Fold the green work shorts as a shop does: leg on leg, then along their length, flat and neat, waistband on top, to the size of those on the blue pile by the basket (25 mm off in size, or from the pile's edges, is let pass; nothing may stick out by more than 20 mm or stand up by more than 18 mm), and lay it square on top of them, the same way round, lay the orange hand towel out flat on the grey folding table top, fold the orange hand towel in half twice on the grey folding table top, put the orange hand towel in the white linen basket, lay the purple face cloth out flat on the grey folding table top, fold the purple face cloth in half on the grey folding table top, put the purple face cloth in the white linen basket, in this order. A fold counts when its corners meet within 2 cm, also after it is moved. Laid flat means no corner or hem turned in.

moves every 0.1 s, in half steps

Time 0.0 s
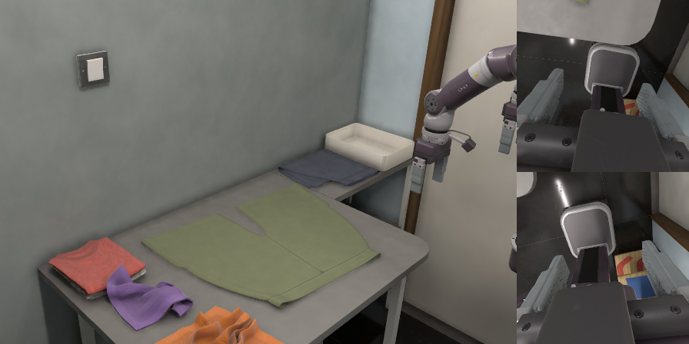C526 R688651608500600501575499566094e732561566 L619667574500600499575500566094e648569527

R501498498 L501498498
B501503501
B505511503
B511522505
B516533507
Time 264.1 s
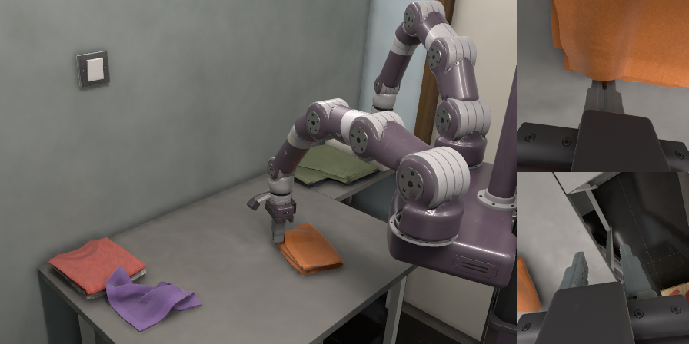C526 R602680659493600505589504545042e616565618 L522720586500600499534499406004e546611546

L474498472500492500500 B497503476
L471498472500490500500 B497503476
L474498472500490500500 B497502477
L475498473502490501500 B497502478
L476498476502492501500 B497502479
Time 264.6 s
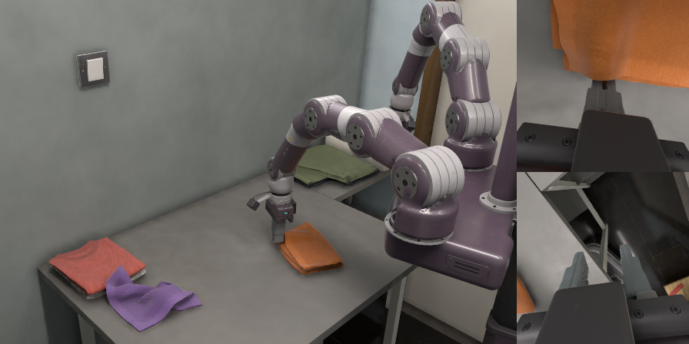C526 R616680658494600506593504537042e626565616 L522720586500600500534500406004e545609547

L477498478500492500500 B497502480
L480498477500492500500 B497502482
L483498480500494500500 B497502484
L483498483500494500500 B498502486
L486498485 B499501488
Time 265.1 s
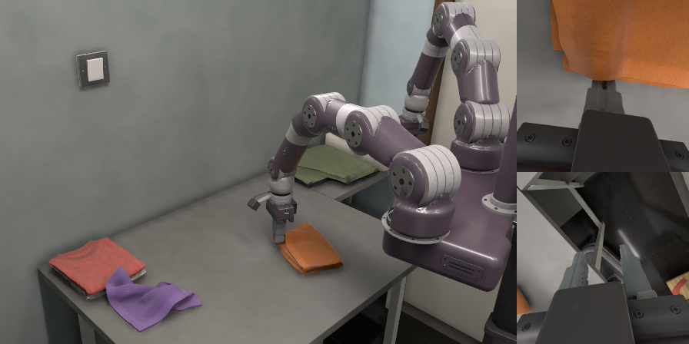C526 R626680657494600506595504531042e633565614 L523720586500600499534500406004e544608548

L488498487500496500500 B499501490
L491498489 B499501492
L495498493502498501500 B499501495
L497498495502498501500 B499500497
hold
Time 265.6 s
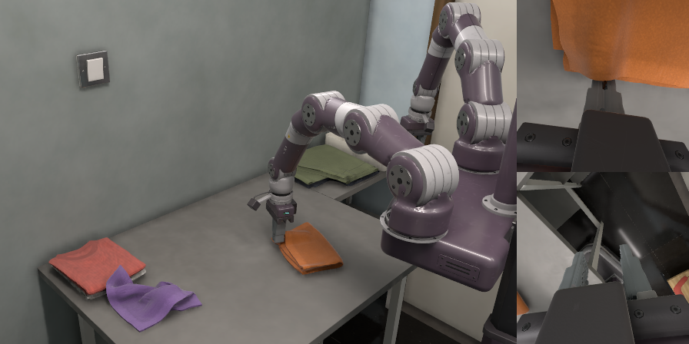C526 R630680656494600506596504529042e636565613 L523720586500600500534500406004e544607548

hold
hold
hold
hold
L504492498500500503500
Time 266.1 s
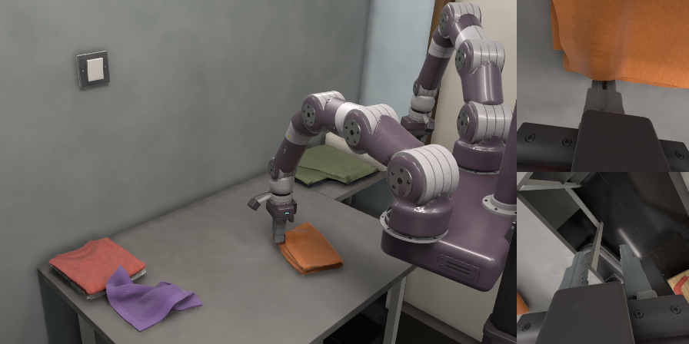C526 R630680656494600506596504529042e636565613 L523720586500600500534500406004e544608548

L507484501502500507500
L510478504502500510500
L513472503502500513500
L516468503502500513500
L519466506501500514500
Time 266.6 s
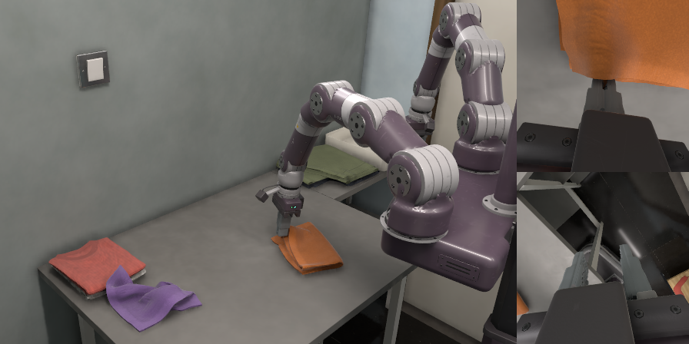C526 R631680656494600506596504529042e637565613 L525715587490600501533504406004e549600549

L520468507501500514500
L520466507501500514500
L523466507501500514500
L526468507500502516500
L526470507498502514500
